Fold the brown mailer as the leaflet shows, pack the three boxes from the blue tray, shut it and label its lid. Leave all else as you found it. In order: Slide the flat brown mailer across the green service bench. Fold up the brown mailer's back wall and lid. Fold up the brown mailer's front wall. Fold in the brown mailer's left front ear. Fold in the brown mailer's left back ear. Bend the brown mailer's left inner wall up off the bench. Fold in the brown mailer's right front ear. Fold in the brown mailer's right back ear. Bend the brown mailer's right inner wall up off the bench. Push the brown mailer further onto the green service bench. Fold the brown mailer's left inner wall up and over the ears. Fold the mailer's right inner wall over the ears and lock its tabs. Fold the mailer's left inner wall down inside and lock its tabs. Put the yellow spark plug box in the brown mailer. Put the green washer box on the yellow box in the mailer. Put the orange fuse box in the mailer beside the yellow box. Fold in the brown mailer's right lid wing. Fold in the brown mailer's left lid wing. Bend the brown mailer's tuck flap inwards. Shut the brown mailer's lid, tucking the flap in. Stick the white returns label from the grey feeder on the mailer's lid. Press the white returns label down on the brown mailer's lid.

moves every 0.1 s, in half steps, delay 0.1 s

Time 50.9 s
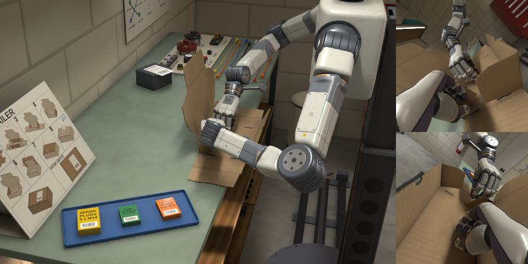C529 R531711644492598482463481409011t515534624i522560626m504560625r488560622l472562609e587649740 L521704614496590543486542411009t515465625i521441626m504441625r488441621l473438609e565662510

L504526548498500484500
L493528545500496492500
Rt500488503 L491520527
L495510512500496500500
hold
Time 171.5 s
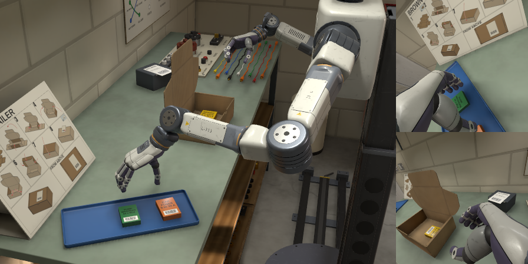C529 R544670727480564425402486515052t515514624i521580625m504580626r488581621l473583609e648670729 L462697537501600500598499522079t515500624i521406625m504406626r487406621l472404607e557641499

L468510426
L488502470498494501500
hold
hold
hold
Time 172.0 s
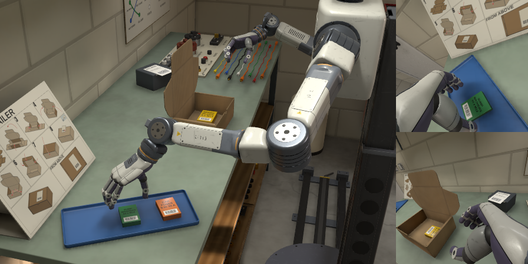C529 R544670727480564425402486515052t515514624i521580625m504580626r488581621l473583609e648670729 L458698527500600500596500529079t515500624i521406625m504406626r487406621l472404607e557640499

hold
L500528500t500495500i500505500m500505500r500506500l500504502
L501550502
L501560502t500495500i500505500m500505500r500506500
L498548501t500495500i500505500m500505500r500506500l500506501
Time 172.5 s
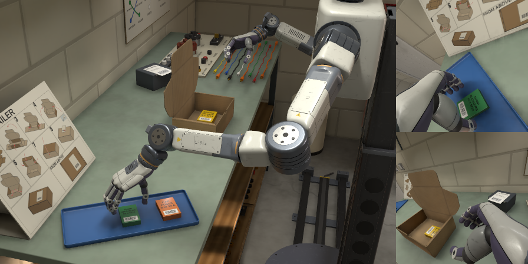C529 R544670727480564425402486515052t515514624i521580625m504580626r488581621l473583609e648670729 L458706527500600500596500528070t515496624i521411625m504411626r487412621l472408608e557644500

L500536500i500505500m500505500r500506500l500507501
L500526500t500496500i500505500m500505500r500505500l500506500
L500514500t500496500i500505500m500505500r500505500l500505500
L500508500t500496500i500505500m500505500r500505500l500505500
Lt500496500i500505500m500505500r500505500l500506500
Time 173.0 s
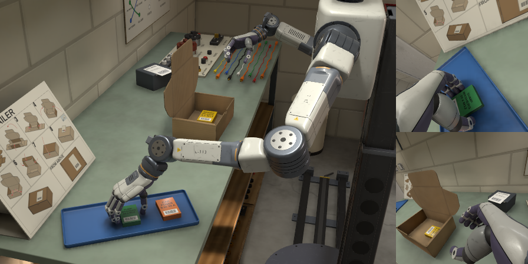C529 R544670727480564425402486515052t515514624i521580625m504580626r488581621l473583609e648670729 L458712527500600500596500528056t515490624i521419625m504418626r487420621l473418609e557647502

Lt500496500i500505500m500505500r500505500l500505500
Lt500496500i500505500m500505500r500505500l500505500
Lt500496500i500505500m500505500r500505500l500505500
Lt500501500i500505500m500505500r500500501l500505500
Li500499500m500505500r500499500l500505500
